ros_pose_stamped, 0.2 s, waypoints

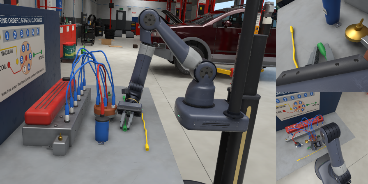R 436 177 835, 20 79 -58, 97 -25 0, 22. Base. Camera 456 1227 1293, -6 -96 -27, -100 5 6
pose: {position: {x: 0.4355, y: 0.1769, z: 0.8351}, orientation: {x: -0.703, y: -0.542, z: -0.364, w: 0.283}}
gripper: {position: 0.0218}
base: {forward: 0.0000, left: 0.0000, turn_left: 0.000}

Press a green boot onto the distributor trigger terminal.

pose: {position: {x: 0.4348, y: 0.1770, z: 0.8346}, orientation: {x: -0.703, y: -0.542, z: -0.363, w: 0.283}}
gripper: {position: 0.0003}
base: {forward: 0.0001, left: 0.0000, turn_left: 0.000}
